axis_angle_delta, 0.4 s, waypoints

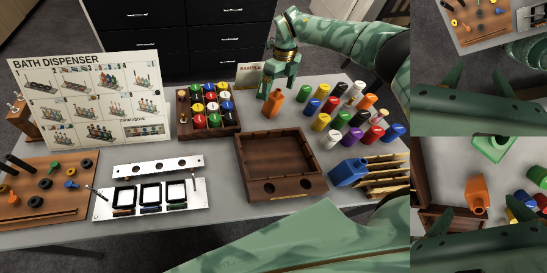R 524 -458 121, -21 -4 -98, 17 -99 0, 107. L 421 414 311, 0 1 -100, -71 -71 -1, 60. Base. Head -22 55. Camera 143 -27 585, 53 -21 -82, -38 -93 0

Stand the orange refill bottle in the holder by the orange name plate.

right position: 0.0 0.0 -2.1; rotation: 0.26 -0.72 0.65 1.0; gripper: 10.7
left position: 0.0 0.0 0.0
base: 0.0 0.0 0.0
